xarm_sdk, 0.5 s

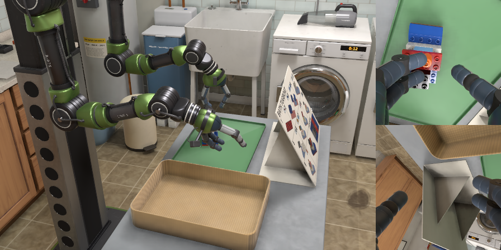R 622 -178 1020, 54 37 -75, -83 37 -41, 75, tips 0 -45 146, 12 47 147, -12 47 147. L 461 222 934, 3 -2 -100, 94 34 3, 29, tips 0 24 145, 12 -21 146, -12 -23 147. Base. Camera 871 -1201 1676, -30 82 -49, 94 33 -3
right.set_servo_cartesian([622.2, -178.5, 1020.5, -151.2, 30.5, -98.3])
right.set_gripper_position(505)
right.move_thumb(0.0, -45.2, 146.2)
right.move_index(11.5, 46.8, 147.1)
right.move_middle(-11.5, 46.8, 147.1)
left.set_servo_cartesian([461.0, 222.1, 934.2, 178.5, 1.6, 109.8])
left.set_gripper_position(196)
left.move_thumb(0.0, 23.8, 145.2)
left.move_index(11.5, -21.5, 146.4)
left.move_middle(-11.5, -23.4, 146.8)
base.move(0.0, 0.0, 0.0)

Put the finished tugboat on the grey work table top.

right.set_servo_cartesian([560.7, -23.9, 974.7, -163.5, 35.5, -86.2])
right.set_gripper_position(591)
right.move_thumb(0.0, -52.9, 145.4)
right.move_index(11.5, 51.7, 146.4)
right.move_middle(-11.5, 51.7, 146.4)
left.set_servo_cartesian([533.9, 330.9, 1010.1, 145.0, 10.6, 121.8])
left.set_gripper_position(331)
left.move_thumb(0.0, 33.8, 145.9)
left.move_index(11.5, -32.7, 147.0)
left.move_middle(-11.5, -33.0, 146.6)
base.move(0.1, 0.1, 0.0)
